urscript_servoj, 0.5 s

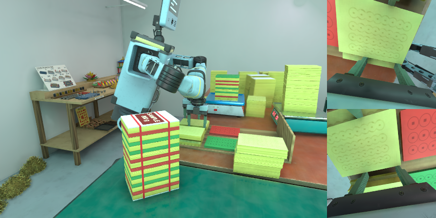R joints 95 66 -101 132 -113 77 -7, 331 -285 56, -1 -3 -100, 97 -22 0, 76. L joints 107 -16 -111 89 -95 72 4, 307 -145 55, 0 3 -100, -97 22 0, 75. Torso joints 449. Base. Camera 274 -1386 464, -11 96 -27, 99 11 -2
servoj([1.6551, 1.1486, -1.7683, 2.2970, -1.9806, 1.3497, -0.1295]) # right
rq_move(79) # right
servoj([1.8594, -0.2735, -1.9345, 1.5593, -1.6513, 1.2559, 0.0641]) # left
rq_move(81) # left
set_torso([0.449])
set_base([0.000, 0.000, 0.0000])

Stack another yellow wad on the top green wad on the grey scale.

servoj([1.7899, 1.0322, -1.6753, 2.2916, -1.7928, 1.4679, -0.0379]) # right
servoj([1.9730, -0.1255, -1.8304, 1.6795, -1.5636, 1.3166, -0.0293]) # left
set_torso([0.450])
